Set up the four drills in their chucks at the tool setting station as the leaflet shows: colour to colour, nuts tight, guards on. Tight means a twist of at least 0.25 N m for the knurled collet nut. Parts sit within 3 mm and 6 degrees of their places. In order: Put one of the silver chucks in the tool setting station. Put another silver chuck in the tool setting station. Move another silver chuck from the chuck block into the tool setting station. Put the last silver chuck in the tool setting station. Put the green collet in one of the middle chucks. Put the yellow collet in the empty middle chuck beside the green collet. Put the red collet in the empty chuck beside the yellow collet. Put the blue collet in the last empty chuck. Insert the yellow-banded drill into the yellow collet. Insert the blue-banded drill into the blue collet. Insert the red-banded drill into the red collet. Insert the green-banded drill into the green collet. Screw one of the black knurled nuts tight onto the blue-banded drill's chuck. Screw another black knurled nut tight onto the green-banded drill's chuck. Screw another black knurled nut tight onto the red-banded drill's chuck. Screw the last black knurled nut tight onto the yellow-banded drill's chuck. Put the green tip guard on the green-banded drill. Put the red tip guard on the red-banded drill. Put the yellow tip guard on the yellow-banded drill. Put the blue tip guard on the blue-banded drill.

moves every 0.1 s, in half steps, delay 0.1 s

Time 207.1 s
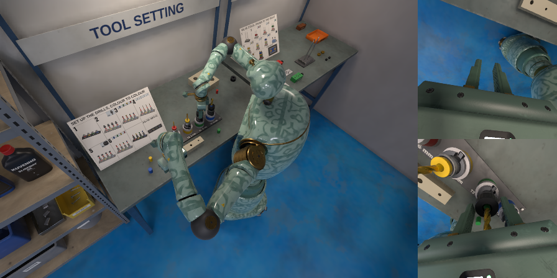C557 R503738452500600500488500599047e539663511 L475709346500600500573500569024e507673283

R500498502500500500490
R502498502500500500490
R502498500500500500490
hold
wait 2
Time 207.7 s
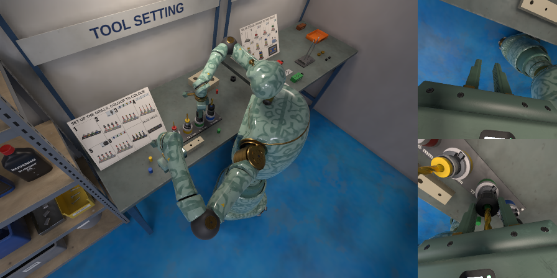C557 R503738452500600500488500599042e539663510 L475709346500600500573500569024e507673283

hold
R502498500498550500500
R502498500498600500500
R502500500498616500500
R502500500498616500500
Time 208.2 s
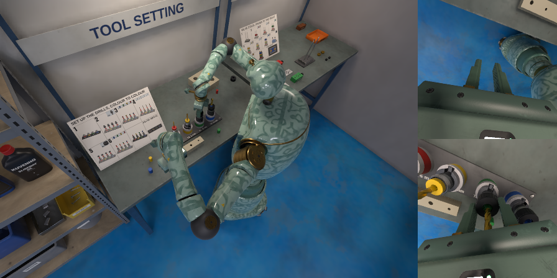C557 R503738452500600500536500593042e539665511 L475709346500600500573500569024e507673283

R502500500498616500500e502528512
R500500500498616500500
R500500500498616502500
R502500500498616502500
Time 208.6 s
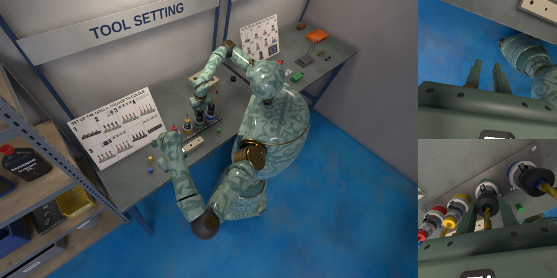C557 R503738452501600500595499531042e539670513 L475709346500600500573500569024e507673283

R502500500498616502500
R500500500498616502500
R500500500498616502500
R500500500500616502500
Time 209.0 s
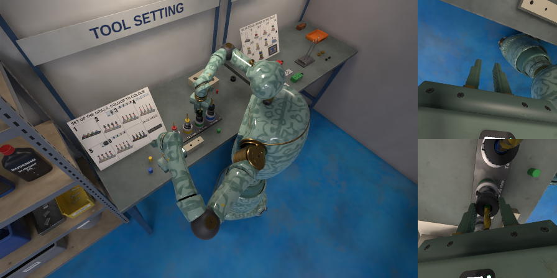C557 R503738452500600499584500446042e539674514 L475709346500600500573500569024e507673283

R500500500500616500500
R500500500500616500500
R502500500500616502500
R502500500500616502500e500534500
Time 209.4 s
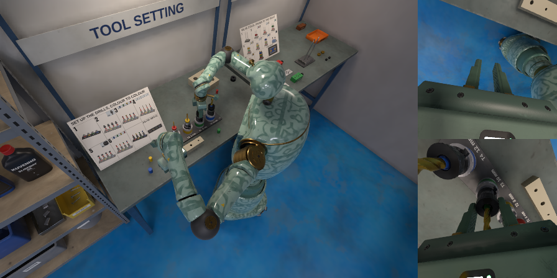C557 R503738452499600500511500401042e539680514 L475709346500600500573500569024e507673283

R502500500500616502500
R502500500500618500500
R502500500498616500500
R504500499498616500500
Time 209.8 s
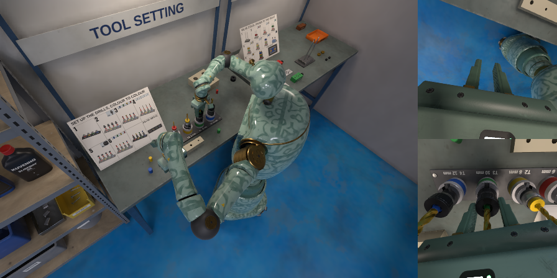C557 R503738452499600501429499429042e539687514 L475709346500600500573500569024e507673283

R504500499500616500500
R504500497500612498500
R504500497498590498500
R502500500498560500514
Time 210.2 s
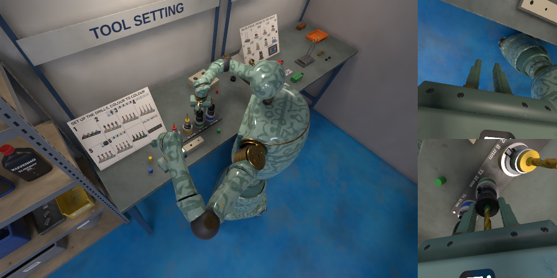C557 R503738452499600501400499507042e539693513 L475709346500600500573500569024e507673283

R502500500500530500511
R502500500500510500500
hold
hold
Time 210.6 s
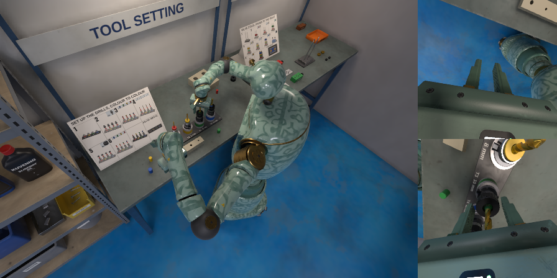C557 R503738452499600501404499527053e539696513 L475709346500600500573500569024e507673283

hold
R500498500500454500500
R500498500500408500500
R502498500502394500500e499474504
R502498500502394500500
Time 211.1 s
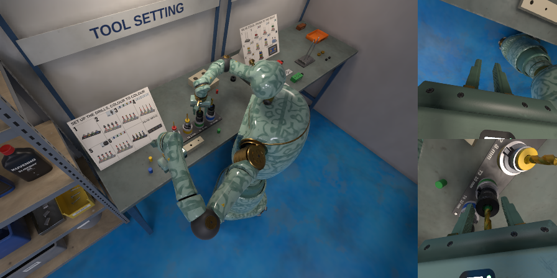C557 R503738452499600501400499493053e539693513 L475709346500600500573500569024e507673283

R500500500500394500500
R500498500500394500500
R500498500500394500500
R500498500500394500500
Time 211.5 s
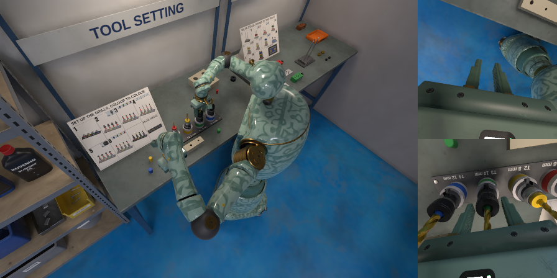C557 R503738452499600501437500422053e539687514 L475709346500600500573500569024e507673283

R500500500500394500500
R502498500502392500500
R502498500502392500500
R500498500500394500500
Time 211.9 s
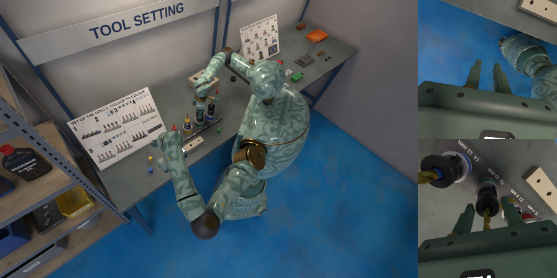C557 R503738452499600500514500401053e539681514 L475709346500600500573500569024e507673283

R500500500500394500500
R500500502500394500500
R502498500500394500500
R502498500500394500500
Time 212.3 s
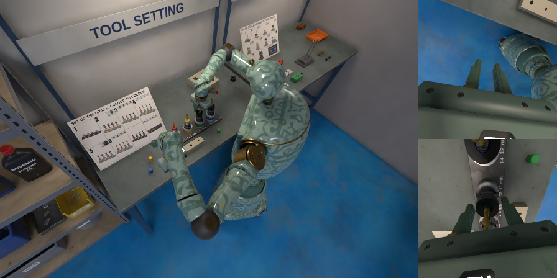C557 R503738452499600499582501442053e539675514 L475709346500600500573500569024e507673283

R500498500502392500500
R500498500502394500500
R502500500502394498500
R500500502500398498500
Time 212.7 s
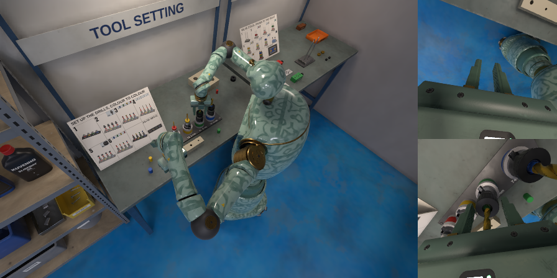C557 R503738452499600499598501520053e539670513 L475709346500600500573500569024e507673283

R500498502500418500500
R502498500500444500500
R502498500500470500500
R500500500500490500460
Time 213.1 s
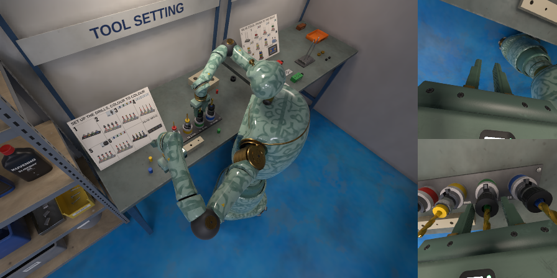C557 R503738452500600499568500573053e539667512 L475709346500600500573500569024e507673283

R500500500500500500460
R502500500500502500460
R502500500500502500490
R502498500500500500490
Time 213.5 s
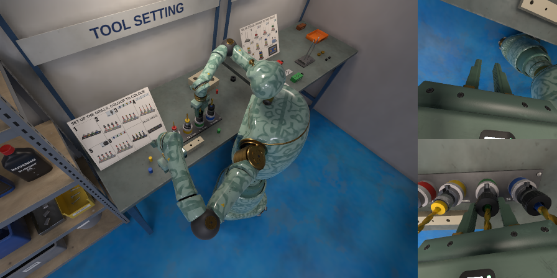C557 R503738452500600499565500576041e539667512 L475709346500600500573500569024e507673283

R502498500500500500490
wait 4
R502500502500546500500
R502500500500592500500
R502500500498608500500e502528510
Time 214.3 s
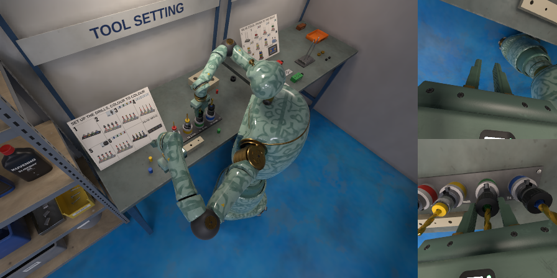C557 R503738452500600500575500566041e539667512 L475709346500600500573500569024e507673283

R502500500498608502500
R502500500498608500500
R500500500498608500500
R500500500498608502500
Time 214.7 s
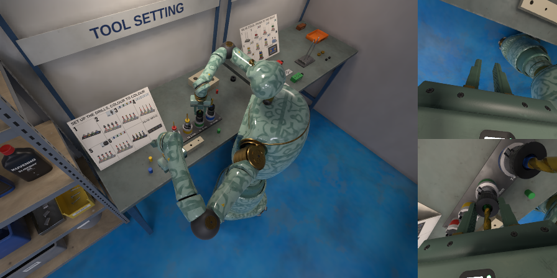C557 R503738452500600499600500490041e539672513 L475709346500600500573500569024e507673283

R500500500500608502500
R500500500500608502500
R500500500500608502500
R500500500498608502500
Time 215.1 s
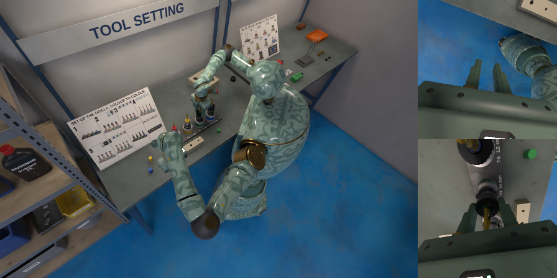C557 R503738452500600500560500420041e539677514 L475709346500600500573500569024e507673283

R500500500498608502500
R500500500500608500500
R502500500500608500500
R502500500500608500500
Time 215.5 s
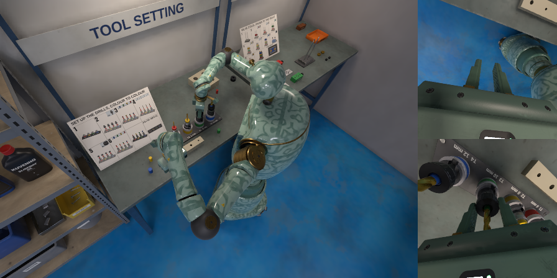C557 R503738452499600500482500402041e539683514 L475709346500600500573500569024e507673283

R502500500500604500500e500534498
R502500500500582500500
R502500500500558500500
R502500500498536500500
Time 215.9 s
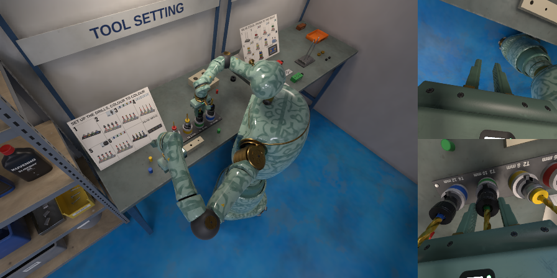C557 R503738452499600501420500440041e539689514 L475709346500600500573500569024e507673283

R502500500498522500500
R502500500500516500500
R502500500500514500500
R502500500498516500500
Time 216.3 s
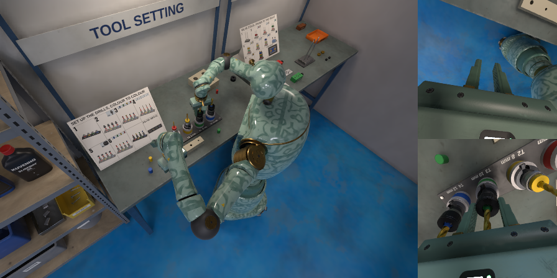C557 R503738452499600501409500458041e539690513 L475709346500600500573500569024e507673283

R502500500498516500500
R502500500500516500500
R502500500500516500500
R502500500500516500500
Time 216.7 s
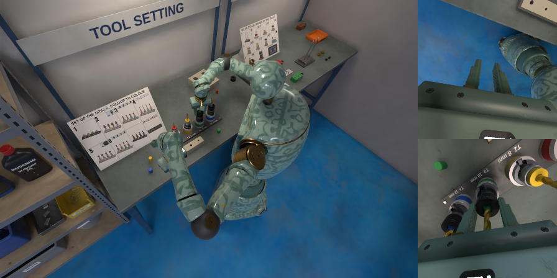C557 R503738452499600501405500470041e539691513 L475709346500600500573500569024e507673283

R502500500500516500500
R502500500500516500500
R502500500498516500500
R502500500498516500500
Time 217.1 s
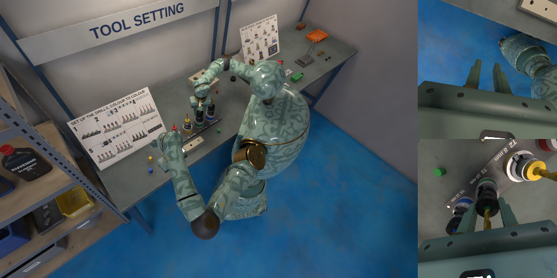C557 R503738452500600501402500481041e539692513 L475709346500600500573500569024e507673283

R502500500500516500500
R502500500500516502500
R502500500500516502500
R502500500500518500500
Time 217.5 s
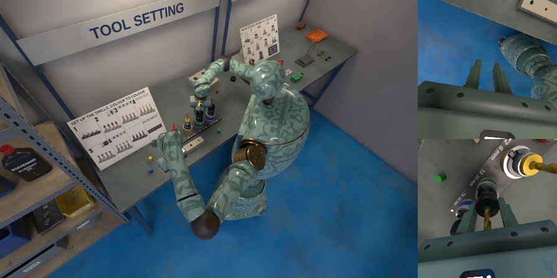C557 R503738452499600501400499493041e539693513 L475709346500600500573500569024e507673283

R502500500500518500500
R502500502500516500500
R502500502500516500500
R502500502500516500500
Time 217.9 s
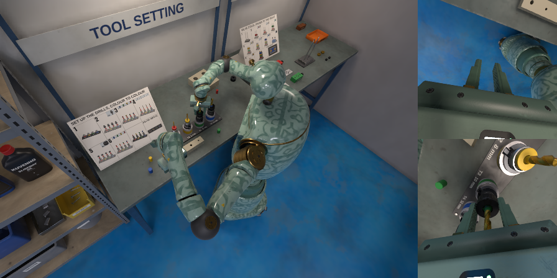C557 R503738452499600501400499506040e539694513 L475709346500600500573500569024e507673283

R502500500500516500500
R502500500500518500500
R502500500500516500500
R502500502500512500500
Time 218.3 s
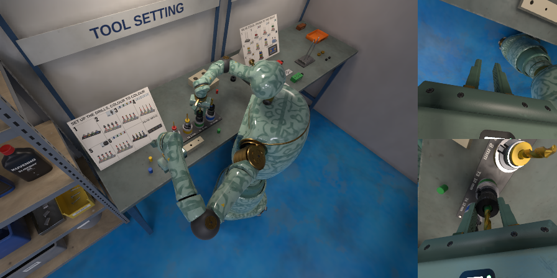C557 R503738452500600501401499517040e538695512 L475709346500600500573500569024e507673283

R502500502500510500500
R502500502500510500500
R502500500500508500500
R502500500500508500500
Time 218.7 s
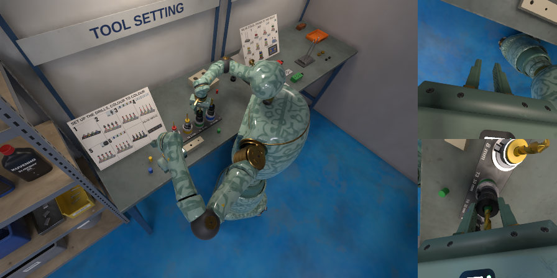C557 R503738452500600501403500523040e539696512 L475709346500600500573500569024e507673283

R502500500500500500500
hold
hold
hold
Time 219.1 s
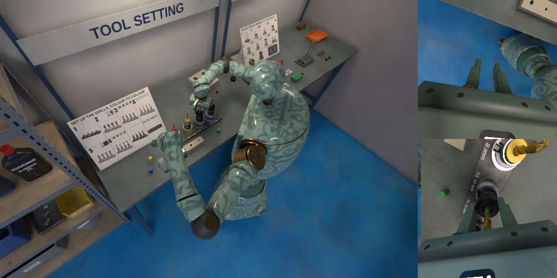C557 R503738452500600501403500524040e538696512 L475709346500600500573500569024e507673283

hold
R502498502500498500516
hold
R500500500
hold
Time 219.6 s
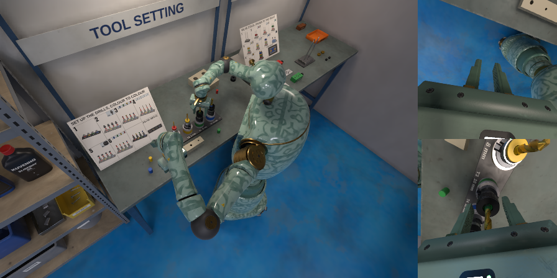C557 R503738452500600501403500523056e539696512 L475709346500600500573500569024e507673283

hold
hold
R502484500
R502466500
R500450500
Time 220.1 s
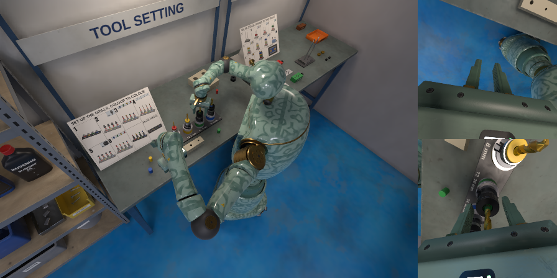C557 R503737452500600501403500523056e538695512 L475709346500600500573500569024e507673283

R500440500
R502434500
R505434503500498500510
R514434526500484500500
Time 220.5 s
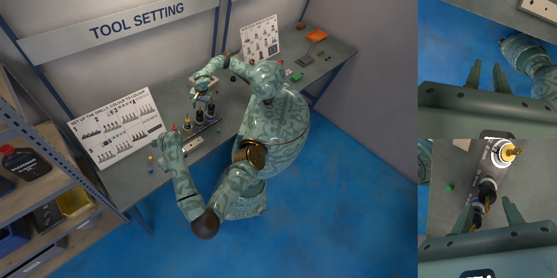C557 R503725452500600501403500523056e537687512 L475709346500600500573500569024e507673283

R529438553500468500500
R546454582500456500500
R558472602500446500500
R564488609500440498500
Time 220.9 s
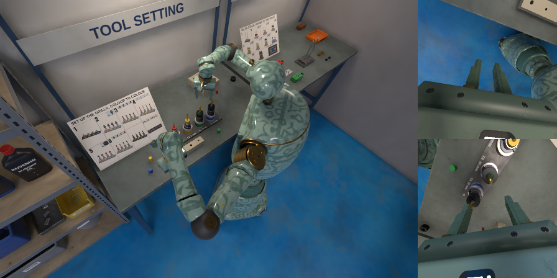C557 R509712463499600501400499502066e546677521 L475709346500600500573500569024e507673283

R564496611500436498500
R562500614502432500500
R564504613502430500500
R564508613502428498500
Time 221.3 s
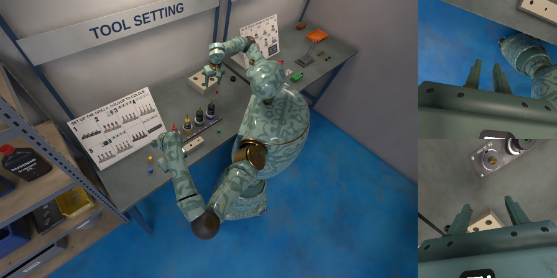C557 R522711487498600500411499455066e574674534 L475709346500600500573500569024e507673283

R564510613502428498500
R564514613502426500500
R562518614502426500500
R562524612502426500500
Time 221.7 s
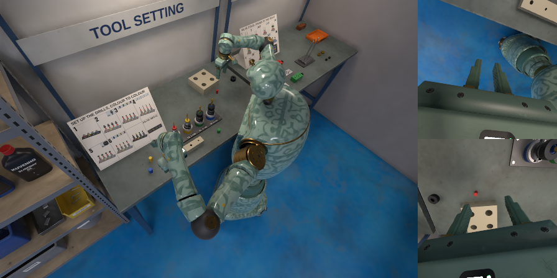C557 R536713511499600499448499415066e601676537 L475709346500600500573500569024e507673283

R562530612502426500500
R564536609504426499500
R561544608504428499500
R558554604502430498500
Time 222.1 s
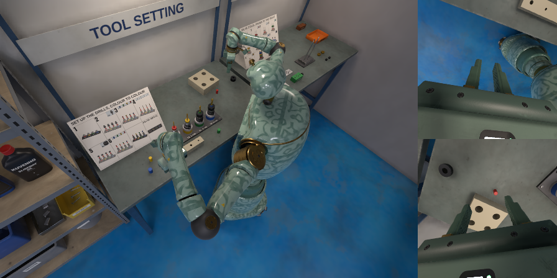C557 R549719535498600499502499400066e619682534 L475709346500600500573500569024e507673283

R557566598502432498500
R551580588504436499500
R544594575504440499500
R532600555504446499500e508510498
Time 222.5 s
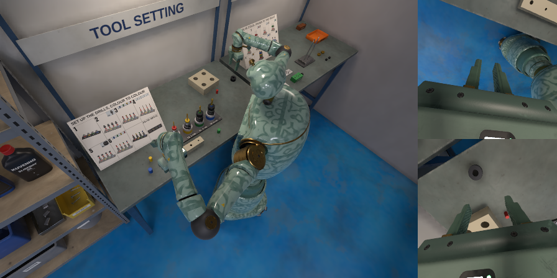C557 R561733556499600499551499414066e628684531 L475709346500600500573500569024e507673283

R522600536502454500500e498512500 Le498504498
R512580520502468500500
R506554507502482502500
R502528502502492502500
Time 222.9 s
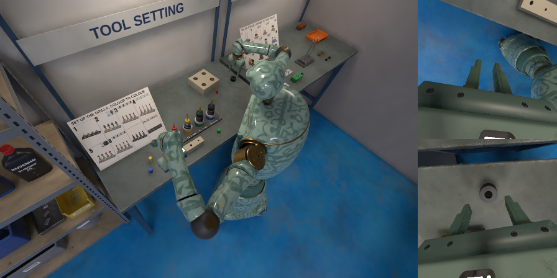C557 R565753565500600499577499436066e627686531 L475709346500600500573500569024e507674283

R500508500
hold
R502500500
R502502500
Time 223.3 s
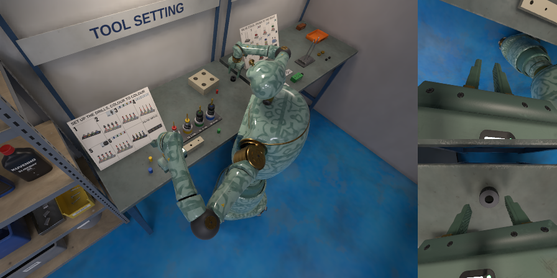C557 R566757565499600500579500439066e627686531 L475709346500600500573500569024e506674283

R504516499500500498500
R507530496
R506534499
R502532500
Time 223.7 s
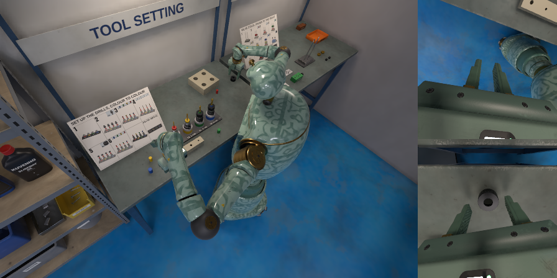C557 R566760565500600500579499439066e627686531 L475709346500600500573500569024e506674283

R502520500
R500506500500500500460
R500500500500500500460
R500500500500500500460
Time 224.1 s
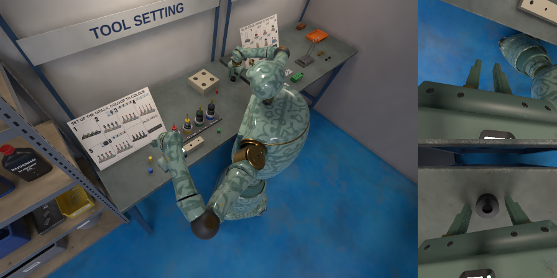C557 R567765565500600500579499439064e625686532 L475709346500600500573500569024e506674283

R502500500500500500460
hold
hold
R500480500500498500500
R500458498500494500500
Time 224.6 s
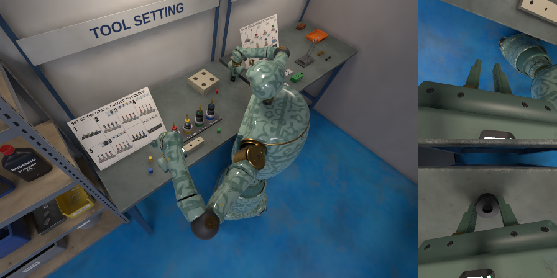C557 R567765565501600499579499439042e625686532 L475709346500600500573500569024e506674283

R497428496500486500500
R497404495500480500500
R492388489500476500500
R488382482500472500500e500494502
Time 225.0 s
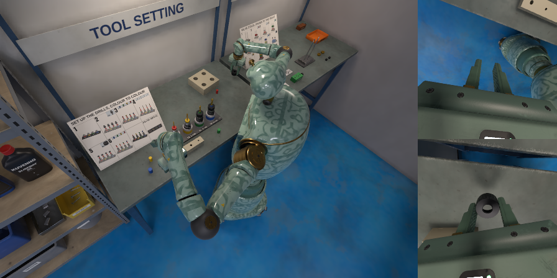C557 R566747564500600500586500449042e629685530 L475709346500600500573500569024e506674283

R480382472500468498500e489496506
R469388459498466498500
R457406440498466498500
R445428420500464500500
